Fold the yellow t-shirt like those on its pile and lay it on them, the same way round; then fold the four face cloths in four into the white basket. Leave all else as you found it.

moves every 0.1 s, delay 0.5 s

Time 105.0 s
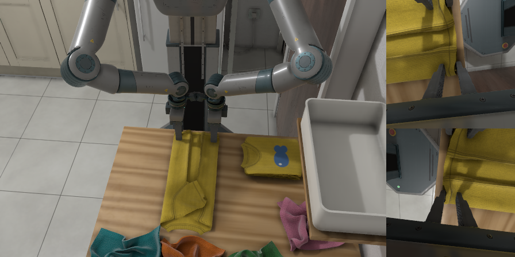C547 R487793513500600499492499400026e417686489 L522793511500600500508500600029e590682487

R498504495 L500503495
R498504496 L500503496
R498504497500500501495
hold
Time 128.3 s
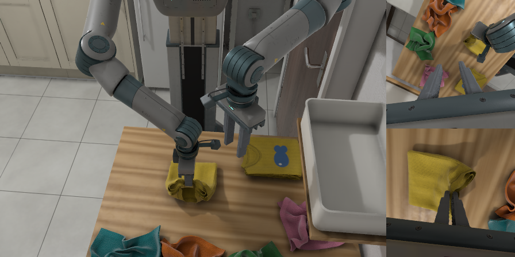C547 R498772443500600506492506400007e433666480 L530695416500600500442500581040e585618480

R503460538
R503464536
R503466534
R502469533
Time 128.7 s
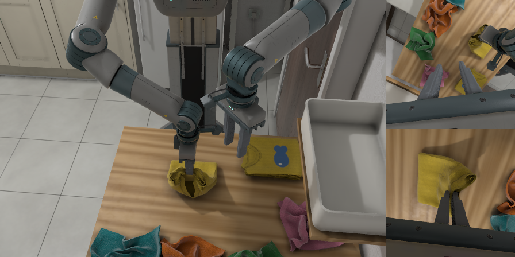C547 R499763451500600502492502400006e429659479 L530695416500600500442500582040e585617480

R502472530500500501500e498480500 Le496503499
R501481522e499486500
Re501493499
R500496505
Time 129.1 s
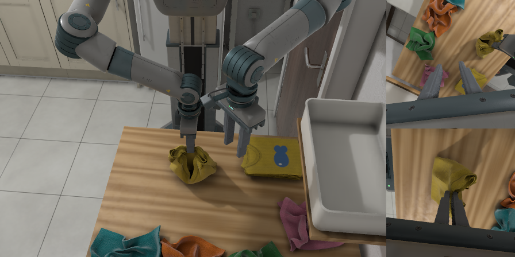C547 R500751463500600500492500400006e424649479 L530695416500600500442500581040e585617480

hold
hold
hold
hold
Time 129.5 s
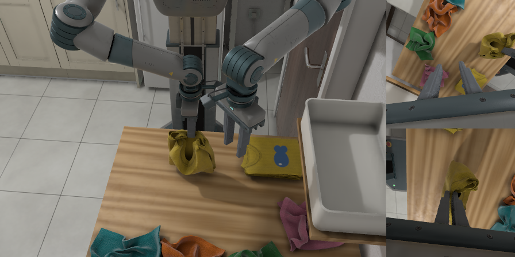C547 R500743472500600499492499400006e423642479 L530695416500600500442500582040e585617480

hold
hold
hold
hold
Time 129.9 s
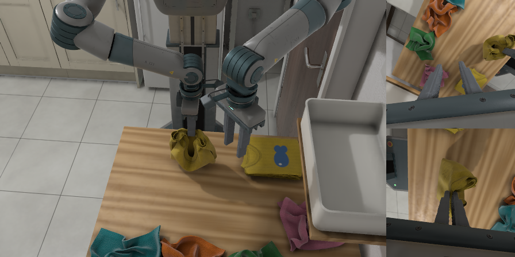C547 R500742472499600500492500400006e423641479 L530695416500600500442500582040e585617480

hold
hold
hold
hold
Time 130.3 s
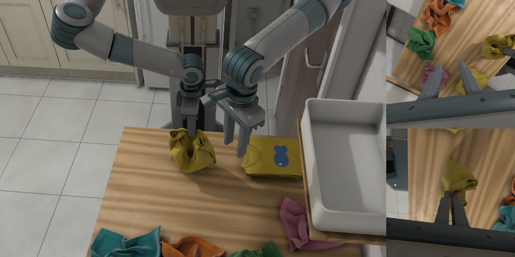C547 R500742472499600500492500400006e423641479 L530695416500600500442500582040e585617480

hold
hold
hold
hold
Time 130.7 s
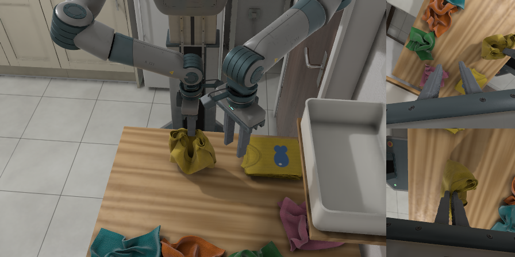C547 R500742472499600500492500400006e423641479 L530695416500600500442500581040e585617480

hold
hold
hold
hold
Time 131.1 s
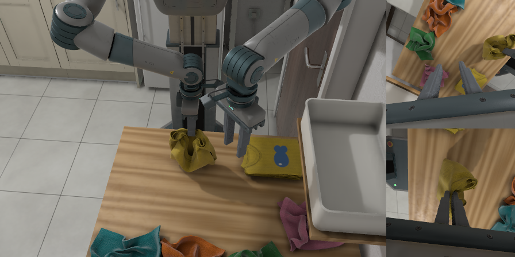C547 R500742472499600500492500400006e423641479 L530695416500600500442500581040e585617480

hold
hold
hold
hold
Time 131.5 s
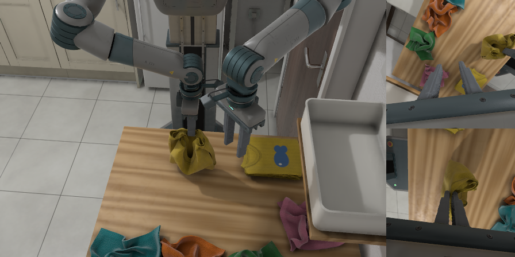C547 R500742472499600500492500400006e423641479 L530695416500600500442500581040e585617480

hold
hold
hold
R508491504498494498500
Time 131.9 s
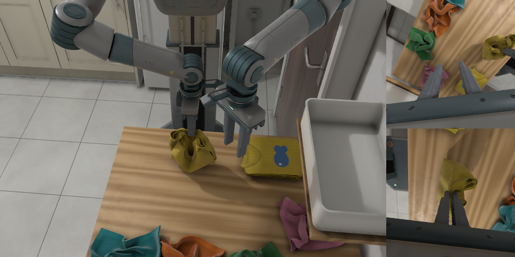C547 R500742472499600500492500400006e423641479 L530695416500600500442500582040e585617480

R517484506495488496500
R525478507493483495500
R528478508492481495500
R530479508492481494500
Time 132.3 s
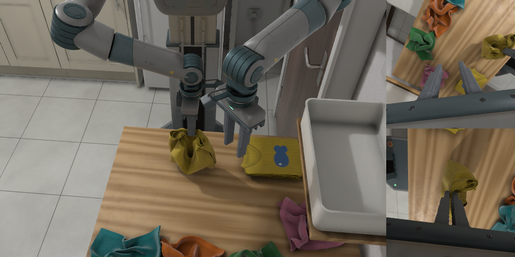C547 R500742472499600500492500400006e423641479 L530695416500600500442500581040e585617480

R531481508492481494500e513490499
R532484507493481494500e515492499
R533487507493481494500e516494499
R535491507493481493500
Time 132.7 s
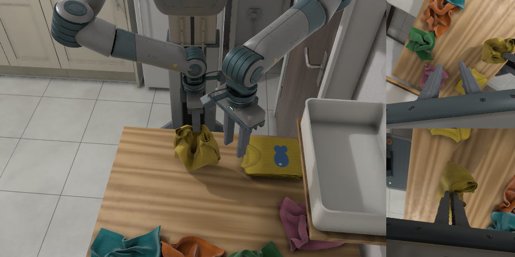C547 R506738474504600495505495400006e424639479 L529695416500600500442500582040e585617480

R536493508492481492500
R538495508492481491500
R539496508493482491500
R541496508493482490500
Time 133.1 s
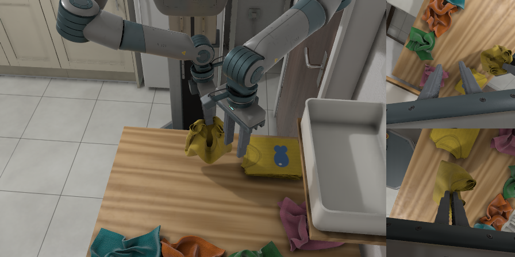C547 R516732476512599488525486404006e428635478 L530695416500600500442500581040e585617480

R543496508493481490495
R544496507492481490500
R545497507492481490500e516511499
R545497507493482490500
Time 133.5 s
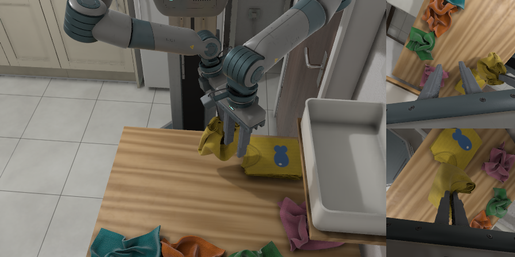C547 R528730478523596484543475413006e433635478 L530695416500600500442500581040e585617480

R544497505493482490500
R544498505493481490500
R543498503492482490500
R543498502492483491500
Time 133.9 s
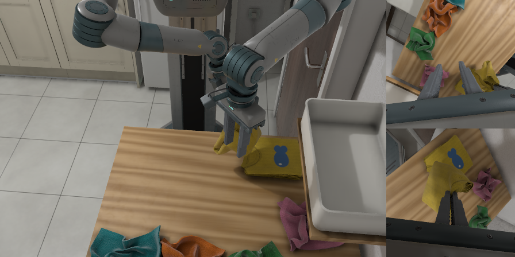C547 R542729480536592483557464426005e438639478 L530695416500600500442500581040e585617480

R542499502492486491500
R542499501491487491500
R542499501491488491500
R542500500491488491500
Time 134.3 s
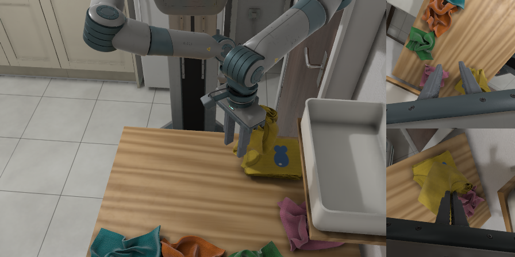C547 R557729482549586485566453442004e444642478 L530695416500600500442500582040e585617480

R541501500491489492500
R542501499491489492500
R542501499491489492500
R542501498491489491500
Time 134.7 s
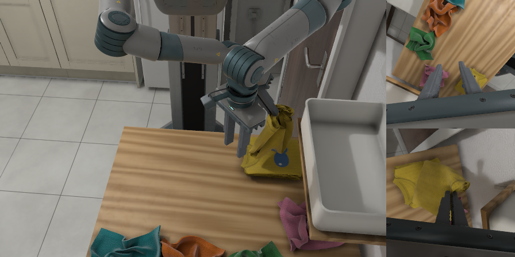C547 R571729482559579487569441458004e451647478 L530695416500600500442500581040e585617480

R541502497491488491500
R541503496491488491500
R539502496492489492500
R528501498494492494500
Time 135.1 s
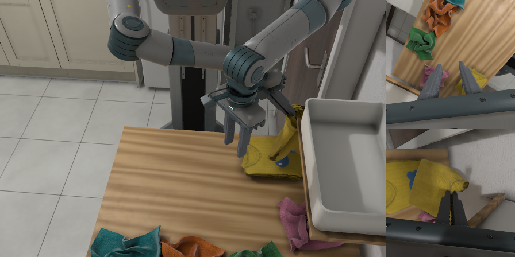C547 R585730482568573488568432473004e459652480 L530695416500600500442500582040e585617480

R515499499
hold
hold
hold
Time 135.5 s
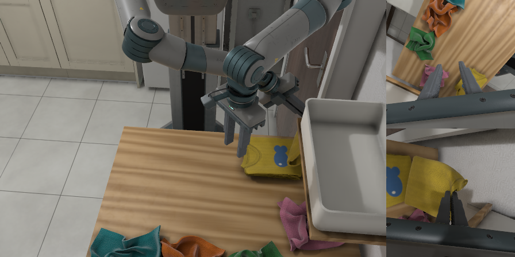C547 R599731480576565492564424488004e468655482 L530695416500600500442500581040e585617480

hold
hold
hold
R498500503
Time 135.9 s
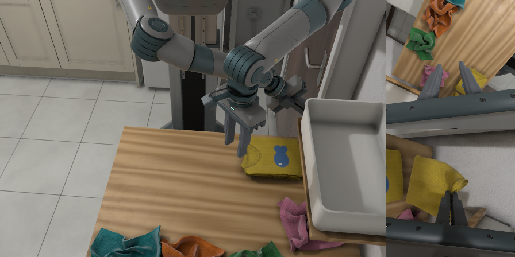C547 R605732479578562493561421494004e473656484 L530695416500600500442500581040e585617480

hold
hold
hold
hold
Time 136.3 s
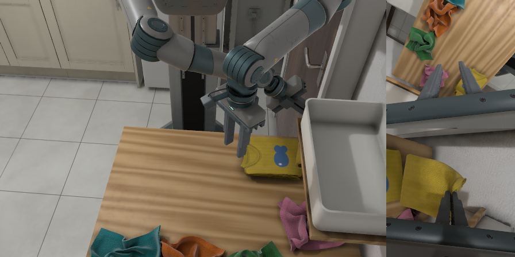C547 R605732479578562493561421494004e474656484 L530695416500600500442500581040e585617480

hold
hold
hold
hold
